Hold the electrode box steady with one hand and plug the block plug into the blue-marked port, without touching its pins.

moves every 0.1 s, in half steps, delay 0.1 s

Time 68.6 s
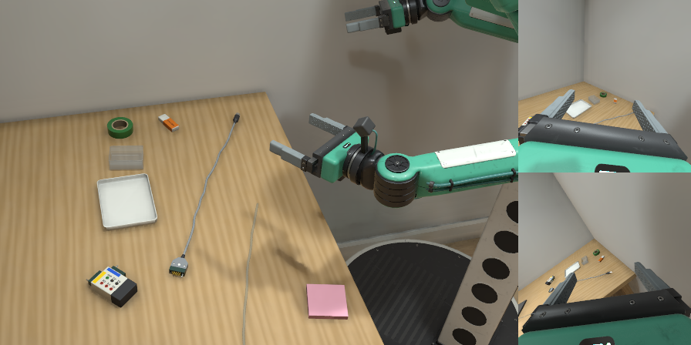C542 R563708608404529500510530595110e702691577 L525699494423507563563506577110e657678477

hold
R500504500 L502502501
R500512500e500512500 L502512501e500512500
R502524501e500526500 L499524502e500526500
R501534503e500538500 L499534502e500538500
R501544503e501542503 L500544500e499542502
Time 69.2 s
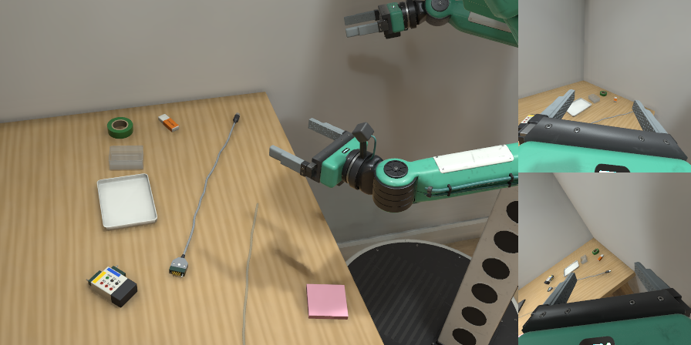C542 R563713608404530500510530595110e702696577 L525704494423507563563506577110e657683477

R500552500e502542505 L502550501e498544504
R500546500e501542503 L501546503e499542502
R499542502e500542500 L499542502e500542500
R501542503e500542500 L500542500e498542499
R502538501e501540498 L500538500e500540500
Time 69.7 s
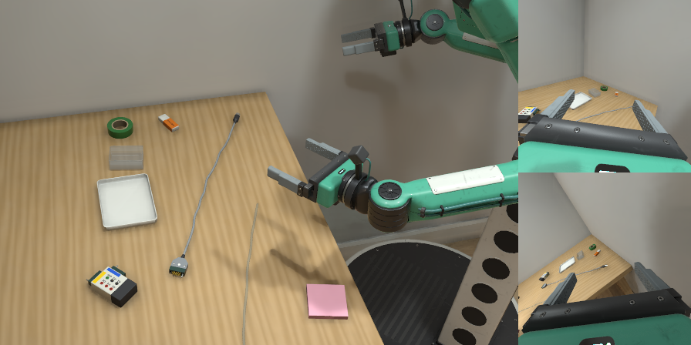C542 R563726608404529500509530595110e702708578 L525717494422507563563506577110e657695478

R502538501e501540498 L502538501e500540500
R500540500e500542500 L502540501e500540500
R499542502e500542500 L501540503e500542500
R499540502e500542500 L499538502e500542500
R500540500e500542500 L500540500e500542500
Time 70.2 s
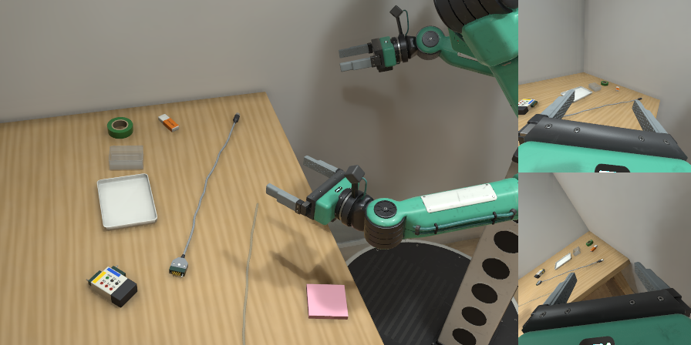C542 R563738608404530500510530595110e702719578 L525729494422507563563506577110e657706478

R502540501e501542498 L500542500e500542500
R502542501e501542498 L502542501e500542500
R500540500e500542500 L501540503e501542498
R500538500e499542497 L499536502e501540498
R501530503e497540492 L500528500e502538496
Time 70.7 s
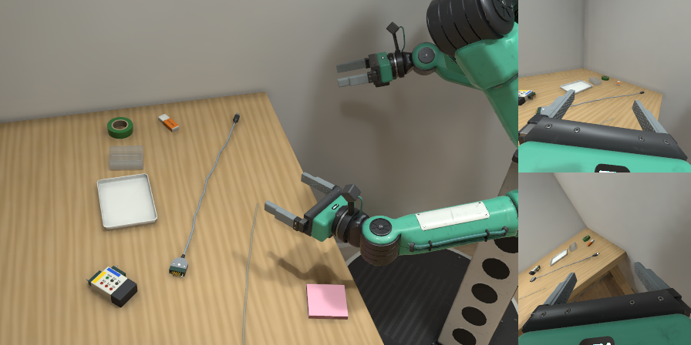C542 R563748608404530500509530595110e702730577 L525739494423507563563506577110e657717477

R501518503e497528494 L500518500e502526496
R500506500e499512497
hold
L502500501
hold
hold
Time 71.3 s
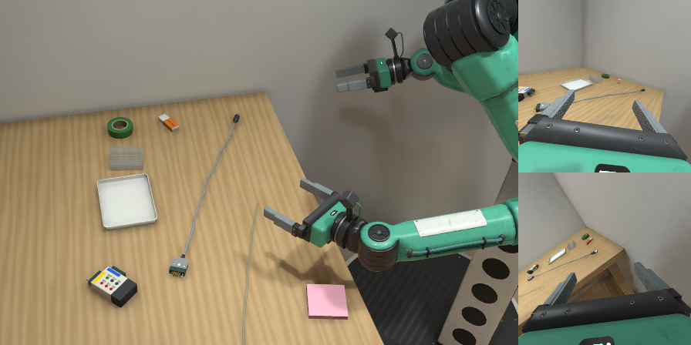C542 R563750608404529500510530595110e702734577 L526741494423507563563506577110e657720477

L479498484496498495470
L456496468494498490500
L434494454491498486500
L421496445489496483500
L414496439485496481500
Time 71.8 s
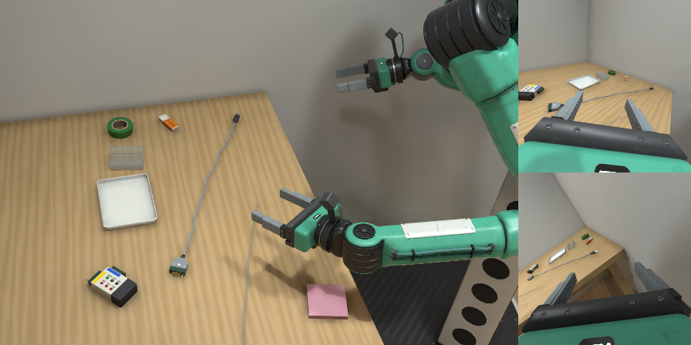C542 R563750608404530500509530595110e702734577 L512741484423519561562505578080e647720459

L414496439485494481500
L416496440487494482500
L416498440487494482500
L415502442488496480500
L414506444488496480500
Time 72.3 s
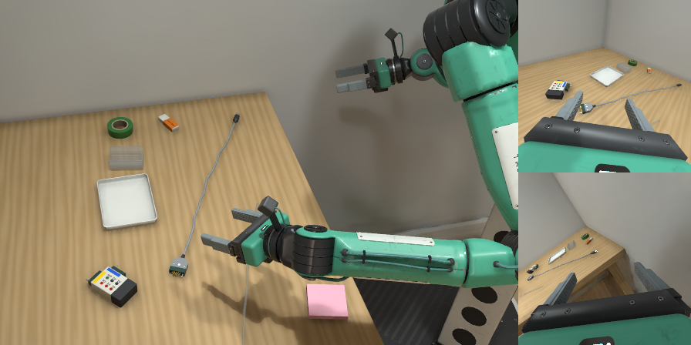C542 R563750608404530500509530595110e702734577 L489741468426539554560504580080e622712433

L414510444488494480500
L414514444488494480500
L417520447488496480500
L418530450488496480500
L422546459488494480500
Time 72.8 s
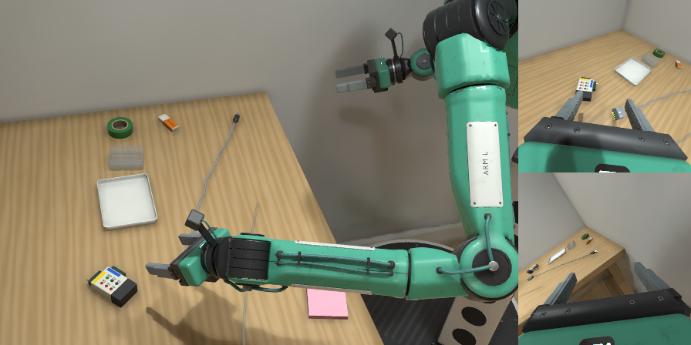C542 R563750608404530500510530595110e702734577 L465746453433558547558501582080e594703421

L429556467487494482500
L450556483490496485500
L475546496494498490500
L493526501
L501506503
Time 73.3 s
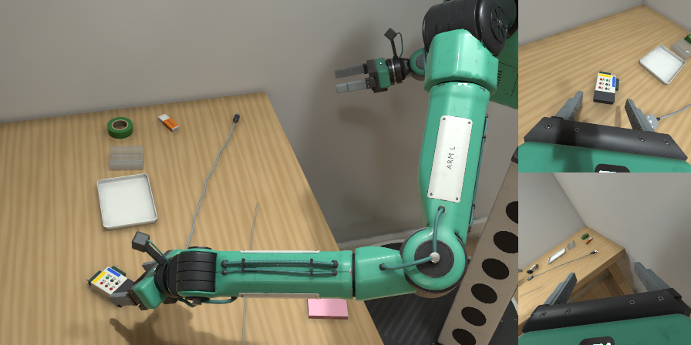C542 R562750608405530500510530595110e702734577 L453759448439568541556500583080e578702422

L504498502
hold
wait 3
L504496502
hold
hold
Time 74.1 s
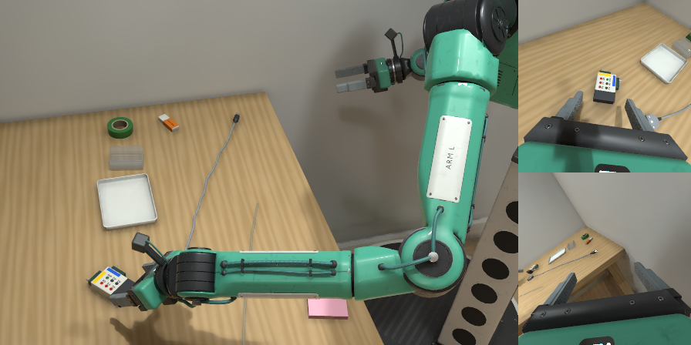C542 R563750608404530500510530595110e702734577 L454759449439568540555500583080e578702422

hold
L498498504497500494500e482478491
L494500508490500485500e465462484
L492502511486500479500e449454485
L492508511484500474500
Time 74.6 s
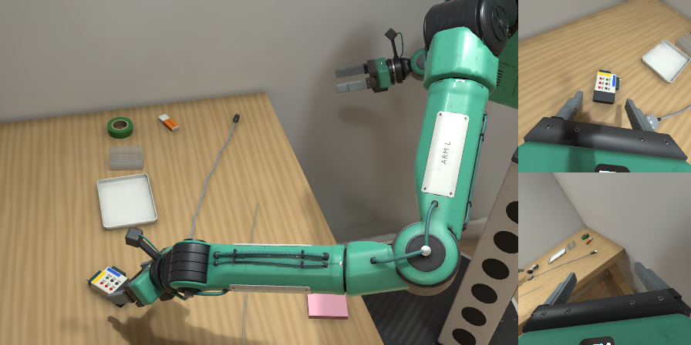C542 R563750608404530500510530595110e702734577 L452760450446576536555500583080e572695419

L491510509481500472500
L491514509481500472500
L496518507481500472500
L498520504481500472500
L499524502482500475500
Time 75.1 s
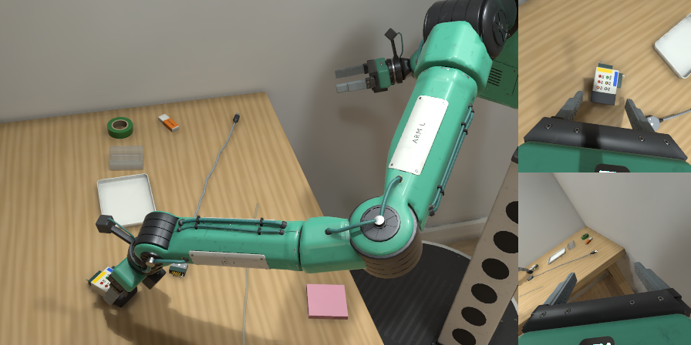C542 R562750608404530500510530595110e702734577 L450765452469592521555500583080e554685421

L499528502484500478500
L498530504491500486500
L498524504
L503514504
L504502502
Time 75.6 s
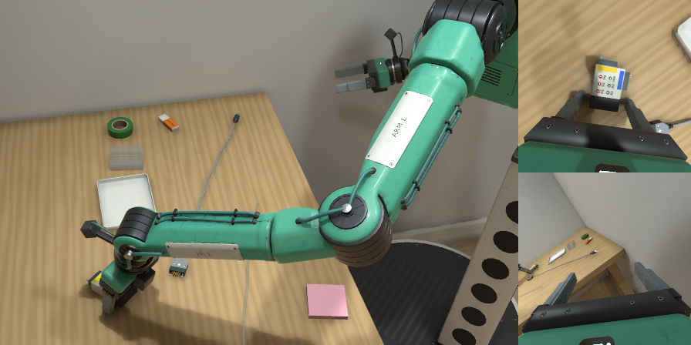C542 R562750608404530500510530595110e702734577 L449772452479597515555499583080e547688426

hold
hold
L502496501499500502460
L502496501499500502460
L503496499500500500460
L503498499500500500460
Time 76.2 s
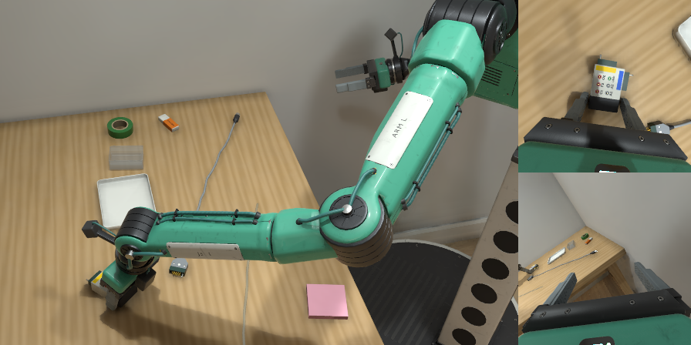C542 R562750608404530500510530595110e702734577 L449772452478597514555500583050e547688426

L502498501500500500490
L504498502500500500490
L502498501500500500490
hold
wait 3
L508478502500504500500
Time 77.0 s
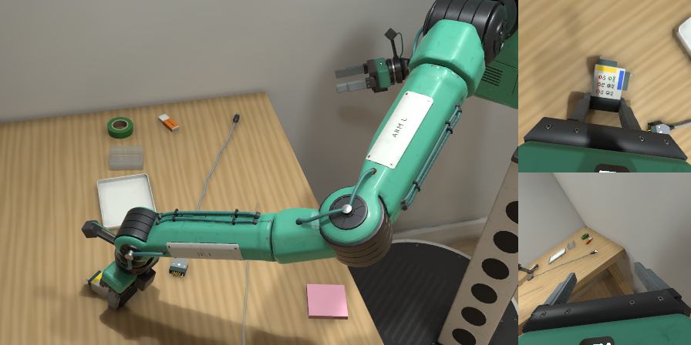C542 R562750608404530500510530595110e702734577 L449772452478597514555500583049e547688426

L514460507500514500500
L522454514500534500500
L531460519498554499500e502464483
L537466524498568499500e500468487
L541472530499574497500e497474492
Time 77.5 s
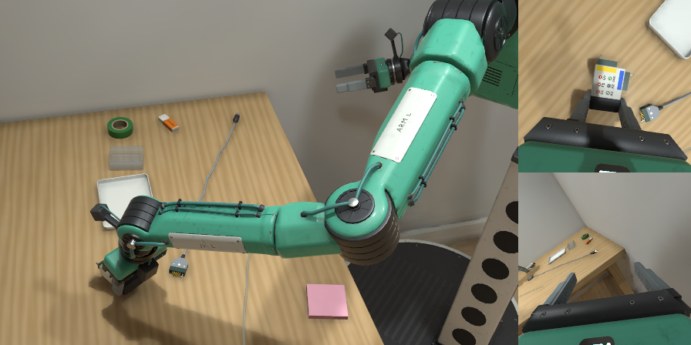C542 R563750608404530500510530595110e702734577 L454763455484597519578501563049e548679421

L545480535497576496500
L543482538496578498500
L546486542496578500500
L545488544496578500500
L546490547493576501500
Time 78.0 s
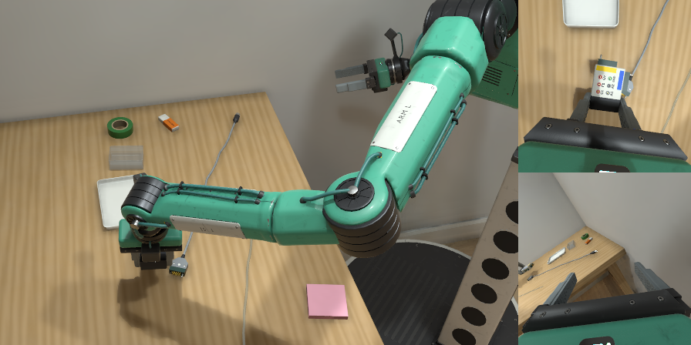C542 R562750608404530500510530595110e702734577 L465759466501598521600500495049e546674421

L546492549493576501500
L548492550494576503500
L547490552494576503500
L549490553493576505500
L550492556495576506500
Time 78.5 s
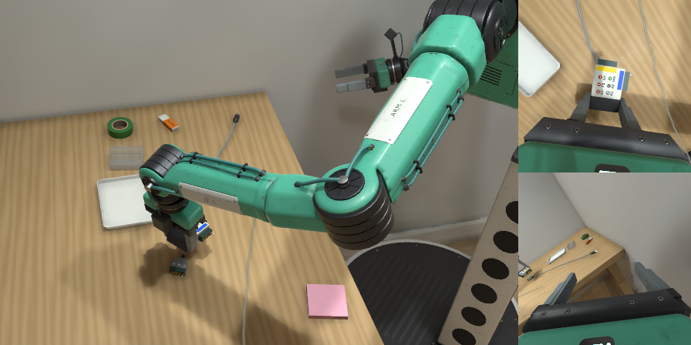C542 R562750608404530500510530595110e702734577 L477757479510599510572500430049e543672422

L553492555496576507500
L554492556498576508500
L554492556498576508500
L554492556498576508500
L555494554501576507500
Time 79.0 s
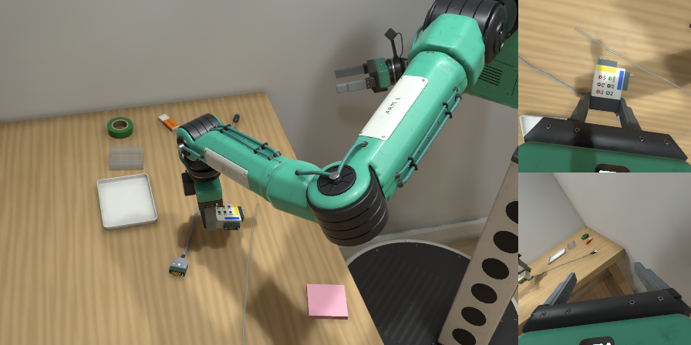C542 R562750608404530500510530595110e702734577 L491756494506600500507500400049e541673424

L556494552502578505500
L556494552503576504500
L558496549501576503500
L555498545500576500500
L556500543498578499500
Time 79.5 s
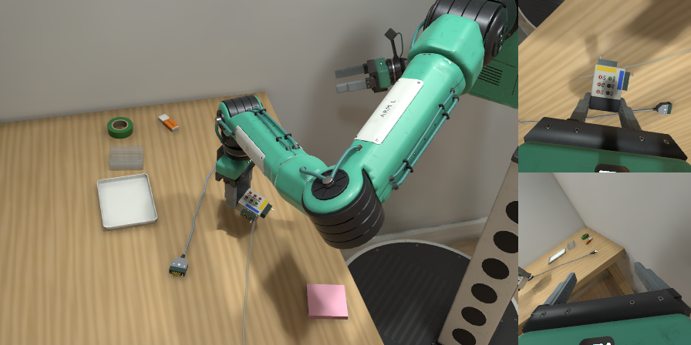C542 R562750608404530500510530595110e702734577 L506755507501600499439500421049e540678426

L556502539496576498500
L554506535493576496500
L551510531489576494500
L550514529486576497500
L549520523485576499500
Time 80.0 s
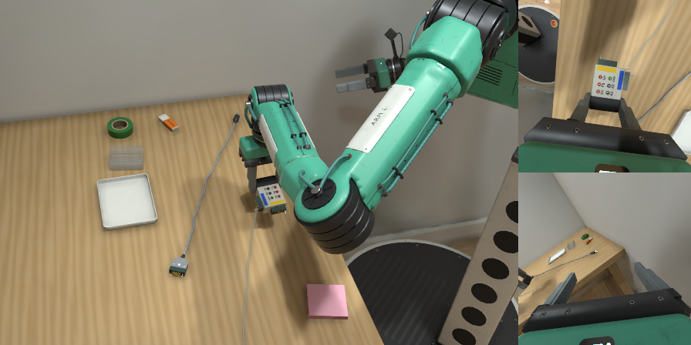C542 R562750608404530500510530595110e702734577 L519758517502600491402500481049e538690434

L546524520482574500500
L537528515482566504500
L530532511484556505500
L521534507489536503500
L512536502494518503500
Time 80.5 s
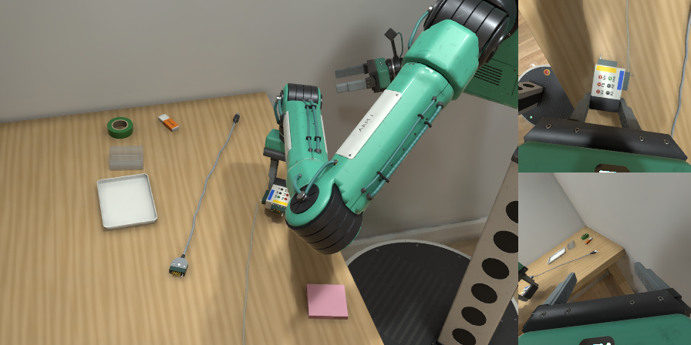C542 R562750608404530500510530595110e702734577 L529766521491597478409500541049e537700442

L506532501497508501500
L504522500
L503510499
hold
L502502501
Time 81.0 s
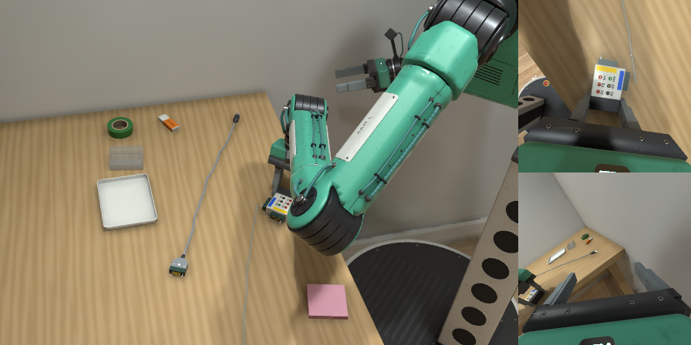C542 R563750608404530500510530595110e702734577 L530772521489596476411501546049e538702443

hold
R502498496500498500470 L502502501502500501523
R495494479501492498500 L502500501
R486490459503482495500 L502498501
R478484439506474492500
R472482424506468492500 L502492501
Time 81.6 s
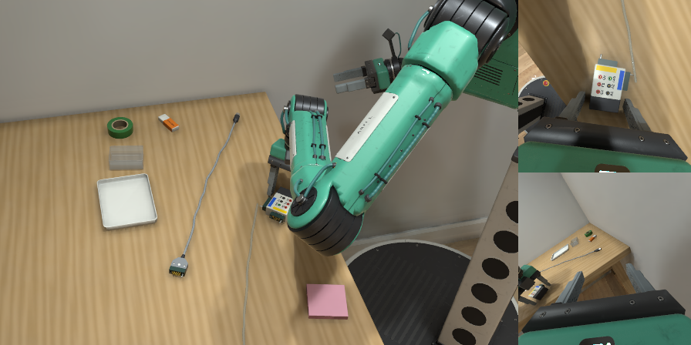C542 R560749602406532492501528596080e699735577 L530772521489597477411501546072e538702443

R472484420508466493500e461522522 L504472502
R472484420509464491500e456524529 L500448500
R472486420509464491500e448522525 L486436488499496502500
R471488417510464494500e443520522 L467436472499494502500
R472490415512464495500e439520522 L448452452500492500500
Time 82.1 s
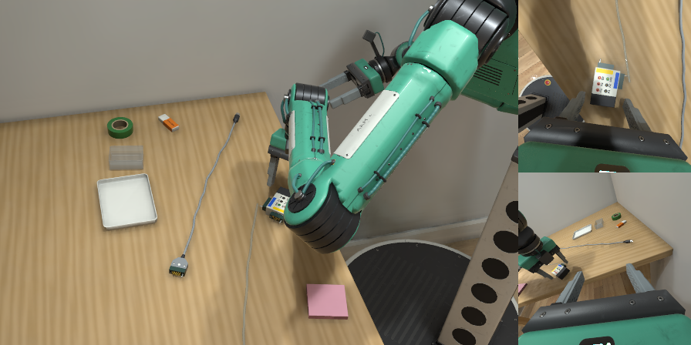C542 R552746580415541466473521594080e686741582 L528761520488597477410500544072e535695440

R471488417512464495500e434518522 L437470440500492500500
R473492418511464497500e430516522 L431480434497490501500
R473494418511464497500e428514521 L428484435497490501500
R474498421511466497500e424510519 L428488435499490502500
R474500421510466498500 L428490435499490502500
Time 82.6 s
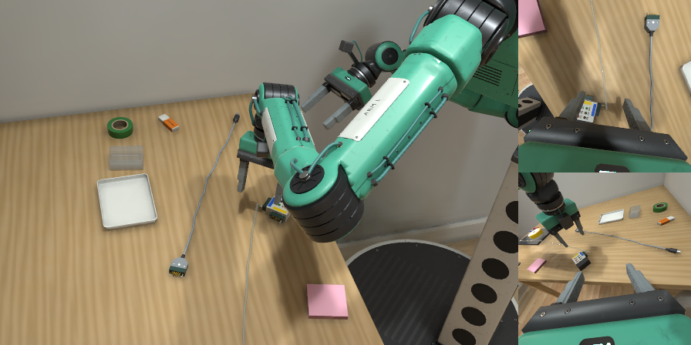C542 R543744557432549446444513582080e667745588 L509754503490596475407500537072e534675429

R475504419511464501500e419504525 L427492432497492501500
R474510421512464502500e414502538 L427496432497492501500
R474520425512464502500e409498556 L428498435499490502500
R476528429511466501500e407492564 L430502436499490502500
R482536443510470503500e420488557 L431508434499490502500
